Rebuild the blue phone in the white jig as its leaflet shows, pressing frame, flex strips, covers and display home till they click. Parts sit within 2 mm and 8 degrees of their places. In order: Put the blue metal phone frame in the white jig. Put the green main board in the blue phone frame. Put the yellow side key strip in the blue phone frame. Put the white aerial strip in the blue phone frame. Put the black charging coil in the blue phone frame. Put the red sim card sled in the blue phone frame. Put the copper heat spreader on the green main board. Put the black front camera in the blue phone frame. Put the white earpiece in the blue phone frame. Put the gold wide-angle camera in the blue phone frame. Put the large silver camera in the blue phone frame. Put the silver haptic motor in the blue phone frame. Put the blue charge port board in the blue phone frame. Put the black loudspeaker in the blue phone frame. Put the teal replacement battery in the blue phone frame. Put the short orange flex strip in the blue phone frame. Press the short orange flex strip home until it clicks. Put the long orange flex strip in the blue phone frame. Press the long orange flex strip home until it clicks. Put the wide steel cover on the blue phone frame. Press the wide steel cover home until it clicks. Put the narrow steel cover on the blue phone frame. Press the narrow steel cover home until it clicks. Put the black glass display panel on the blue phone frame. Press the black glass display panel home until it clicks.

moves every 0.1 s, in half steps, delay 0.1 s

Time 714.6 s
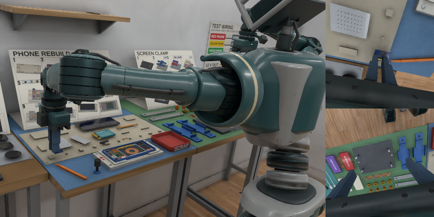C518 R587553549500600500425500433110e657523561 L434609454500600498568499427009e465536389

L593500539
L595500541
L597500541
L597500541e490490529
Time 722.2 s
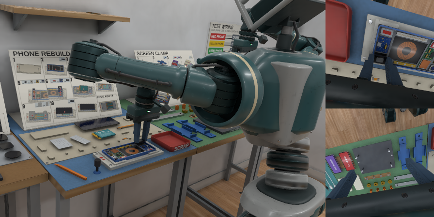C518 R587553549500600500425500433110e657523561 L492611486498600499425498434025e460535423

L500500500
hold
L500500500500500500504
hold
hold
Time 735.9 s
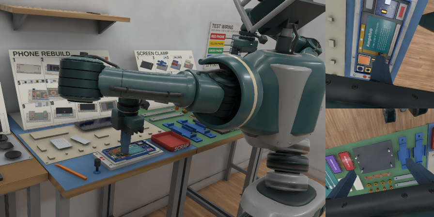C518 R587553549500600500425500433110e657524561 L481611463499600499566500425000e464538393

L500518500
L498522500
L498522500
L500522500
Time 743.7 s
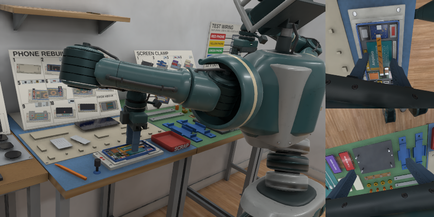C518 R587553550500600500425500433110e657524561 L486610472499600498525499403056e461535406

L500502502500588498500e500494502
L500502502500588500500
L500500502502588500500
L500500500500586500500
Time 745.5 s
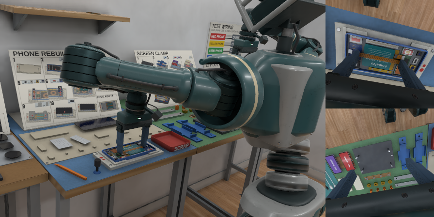C518 R588553549500600500425500433110e657524561 L486612472498600499425498434086e461535407

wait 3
L498502500
L494484500500498500472
L474480502
L450486502
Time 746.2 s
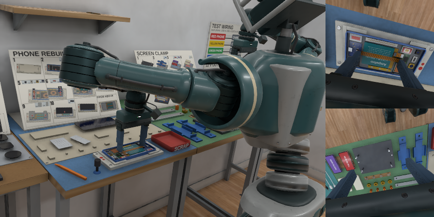C518 R587553550500600500425500433110e657524561 L484610473499600499425498434072e461534405

L417496506
L395500506
L387500506
L385500506
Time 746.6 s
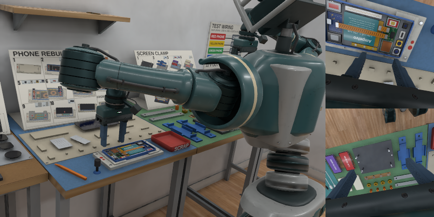C518 R587553549500600500425500433110e657524561 L464609474499600499425499433058e462535402

L385500508e497498514
L385502508e496496522
L387502506e496498526
L393504506
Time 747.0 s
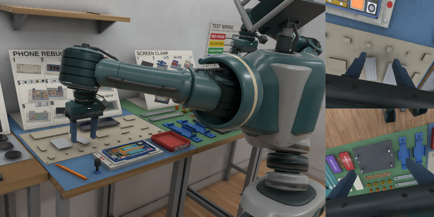C518 R587553550500600500425500433110e657524561 L441609475500600499425499433058e461535406

L417514506
L448524502
L476518502
hold
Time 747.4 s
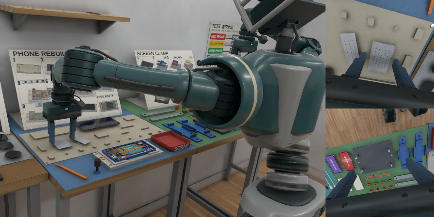C518 R587553550500600500425500433110e657524561 L428613475500600499425499433058e460538411

hold
L500500500
L500502500
L500508500
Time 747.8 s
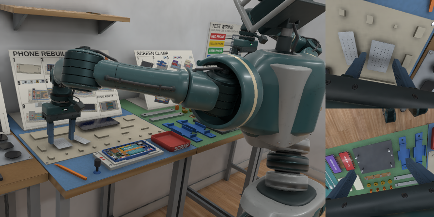C518 R587553549500600500425500433110e657524561 L428613476500600499425499433058e460538411

L500516500
hold
hold
hold
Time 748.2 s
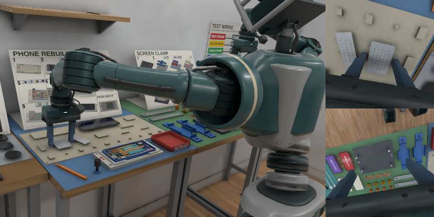C518 R587553549500600500425500433110e657524561 L428615476500600499425499433058e460538411

L500500500500500500488
hold
hold
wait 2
L500490500500500500497
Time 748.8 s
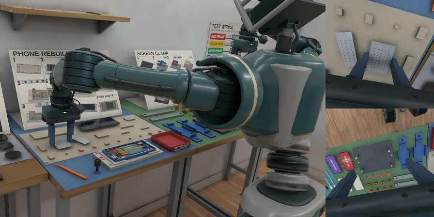C518 R587553549500600500425500433110e657524561 L428615476500600499425499433048e460538411

L502480500
L514474497
L531476490
L555482482
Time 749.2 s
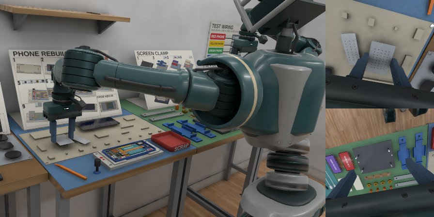C518 R587553550500600500425500433110e657524561 L431610475500600499426499433048e460537408

L578492476
L590498472
L594500471
L594500471e511498461
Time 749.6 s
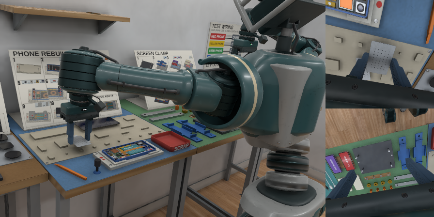C518 R587553549500600500425500433110e657524561 L449609469499600499426498433048e462537398

L594502471e511498465
L592500473
L588502472
L572504479
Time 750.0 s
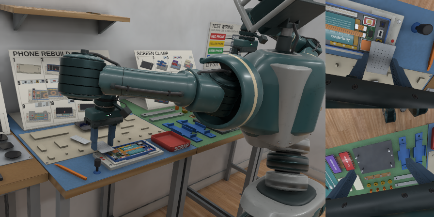C518 R587553549500600500425500433110e657524561 L468609463498600499426498433048e464537391

L551508484
L527508492
L510508497
L502506500
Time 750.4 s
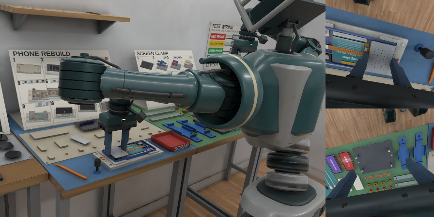C518 R587553549500600500425500433110e657524561 L475611461499600499426498433048e465538390

hold
hold
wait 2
L498500502
hold
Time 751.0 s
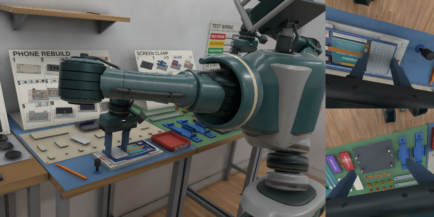C518 R587553549500600500425500433110e657524561 L475611461499600499426498433048e465538390

L498500502
hold
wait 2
L502500498
hold
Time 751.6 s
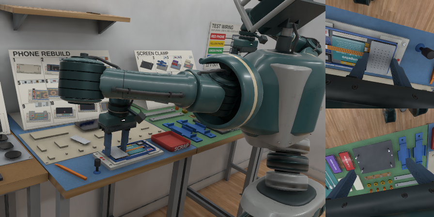C518 R587553549500600500425500433110e657524561 L475611462499600499426498433048e465538390

hold
hold
L500500500500500500504
hold
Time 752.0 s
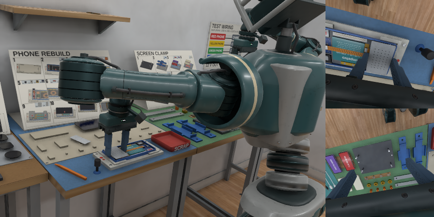C518 R587553549500600500425500433110e657524561 L475611461499600499426498433050e465538390

hold
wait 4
L500498500500500500471
hold
L498498500
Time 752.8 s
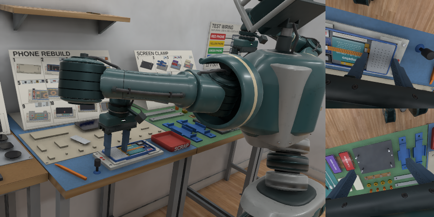C518 R587553549500600500425500433110e657524561 L475611461499600499426498433046e465538390

hold
L500504500
L500508500
L500516500
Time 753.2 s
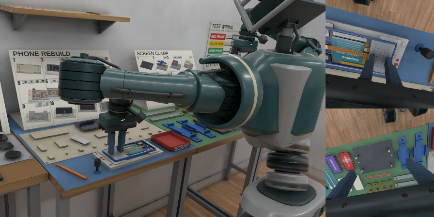C518 R587553549500600500425500433110e657524561 L475611461499600499426498433023e465538390

L500522500
L500524498
hold
hold
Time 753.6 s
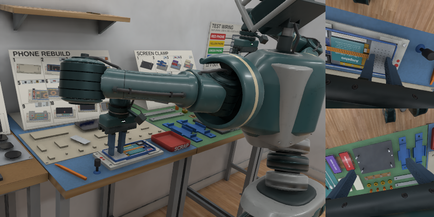C518 R588553549500600500426500433110e657523561 L475612461498600499425498433023e465538390

hold
L500502500
L498484502498500498516
L483480513500498500500
L462488527500492502500e492484524
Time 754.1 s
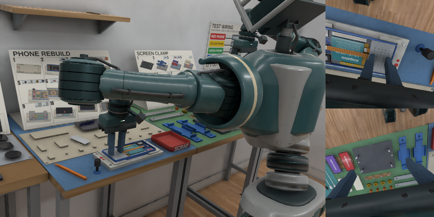C518 R587553550501600500425500433110e657524561 L474610462500600498426499433029e465538390

L441498544500486500500e487484541
L424500557500482500500e484488555
L415500562500482500500e486488561
L415500562500480500500
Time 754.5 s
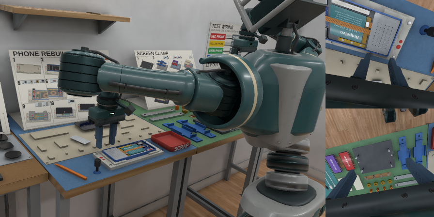C518 R587552549500600500425500433110e657523561 L461609471500600498433499426039e462535401

L415502560502480500500
L424506557502482502500
L443516542500486502500
L464522525500490502500
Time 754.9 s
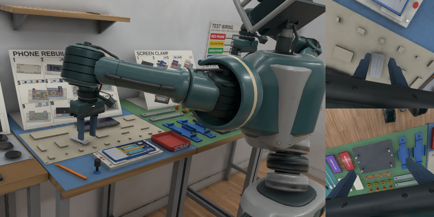C518 R587552549500600500425500433110e657524561 L444610484500600499444499417039e460536415

L483516511
L494506504502498500500
hold
hold
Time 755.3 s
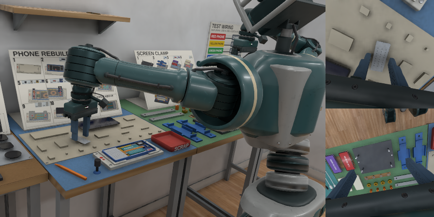C518 R587553549500600500426500433110e657524561 L441613486500600499447499415039e460537417

Re502492500 L500508500e500494504
L500516500
L502514498500498500500
hold
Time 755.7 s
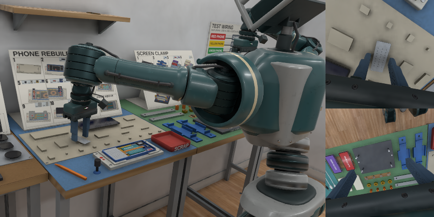C518 R587553549500600500425500433110e657523561 L441615486500600499447499415039e460537417

L500498500
hold
hold
hold
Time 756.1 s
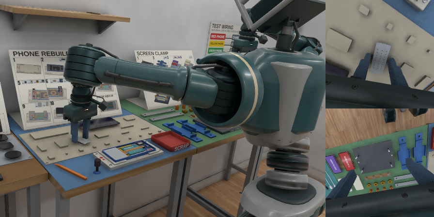C518 R587553549500600500425500433110e657523561 L441615486500600499447499415039e460537417

L500500500500500500488
hold
hold
hold
L500496500
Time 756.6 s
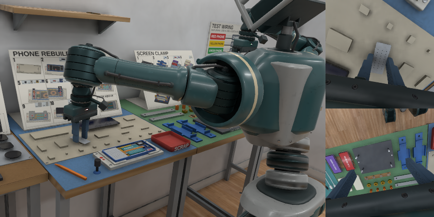C518 R587553549500600500425500433110e657523561 L441615486500600499447499415029e460537417

L500486500500500500497
L510476499
L528474498
L554478496500506500500
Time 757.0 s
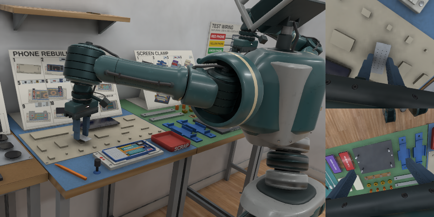C518 R587553549500600500425500433110e657523561 L444611485500600499447499415029e460535416

L583488494500512500500
L601496491500516500500
L607500492500516500500
L609500490500516500500
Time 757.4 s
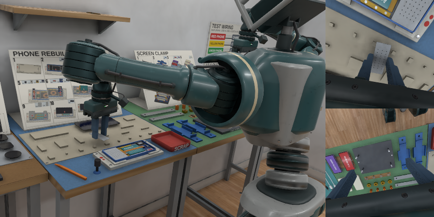C518 R587553549500600500425500433110e657523561 L463609484499600499439499421029e460534412

L611500490498516500500e501488514
L609500490498516498500
L609500492500518498500
L597502491500516498500
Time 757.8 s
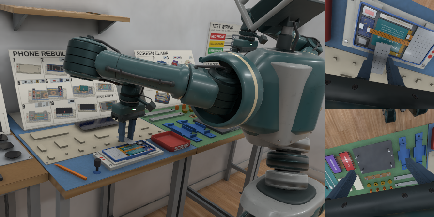C518 R587553550500600500425500433110e657523561 L486609482498600499430498429029e460532416

L575506491500512500500
L546508495
L520510499
L504508500
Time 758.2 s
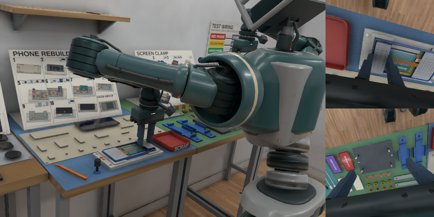C518 R587553550500600500425500433110e657523561 L497611481498600499426498433029e460532421

hold
hold
L500500500
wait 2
L500500500500502500500
L500500500500504500500
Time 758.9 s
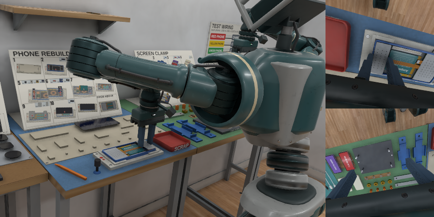C518 R587553549500600500425500433110e657523561 L497611481498600499426498433029e460533421

hold
hold
L500500500500502500504
hold
hold
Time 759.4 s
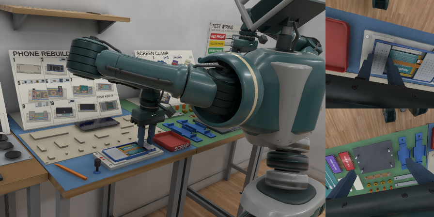C518 R587553549500600500425500433110e657523561 L497611481498600499425498434033e460533421

hold
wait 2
L500498500500498500474
L500496502
L500496502498498500500
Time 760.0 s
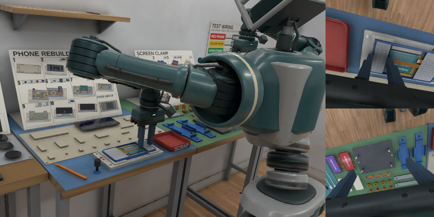C518 R587553549500600500425500433110e657523561 L497611481498600499425498434021e460532421

L500500500
L500504500500500500500
L500508500
L500516500
